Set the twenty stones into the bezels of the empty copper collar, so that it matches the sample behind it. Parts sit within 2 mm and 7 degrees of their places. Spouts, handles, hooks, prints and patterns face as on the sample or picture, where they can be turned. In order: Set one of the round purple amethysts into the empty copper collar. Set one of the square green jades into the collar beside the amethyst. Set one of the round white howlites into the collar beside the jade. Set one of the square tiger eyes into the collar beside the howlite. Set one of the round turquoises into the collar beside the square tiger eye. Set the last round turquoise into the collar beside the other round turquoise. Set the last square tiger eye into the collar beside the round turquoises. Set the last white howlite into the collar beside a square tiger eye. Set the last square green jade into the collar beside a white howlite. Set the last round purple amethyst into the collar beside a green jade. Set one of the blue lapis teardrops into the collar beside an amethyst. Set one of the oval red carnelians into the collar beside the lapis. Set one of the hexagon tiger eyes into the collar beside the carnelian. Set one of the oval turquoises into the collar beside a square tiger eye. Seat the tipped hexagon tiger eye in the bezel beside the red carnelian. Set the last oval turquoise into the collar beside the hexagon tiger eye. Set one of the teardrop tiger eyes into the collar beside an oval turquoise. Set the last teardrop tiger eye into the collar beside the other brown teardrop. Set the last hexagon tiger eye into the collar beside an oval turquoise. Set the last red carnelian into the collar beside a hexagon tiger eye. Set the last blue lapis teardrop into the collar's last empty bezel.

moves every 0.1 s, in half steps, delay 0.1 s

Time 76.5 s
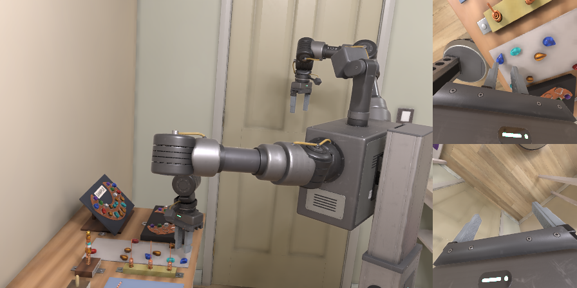C514 R599574740500600500438500421110e651508703 L490660559500600500424499565027e483569504

L503512493
L501506498
hold
hold
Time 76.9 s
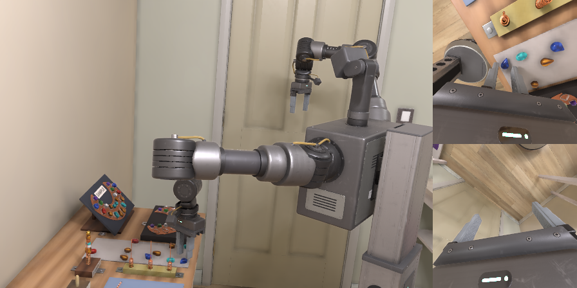C514 R599574740500600500438500421110e651508703 L491662558500600500423501564027e484571502

hold
hold
L500508500
L500516500499498502500
L500520500e496502505
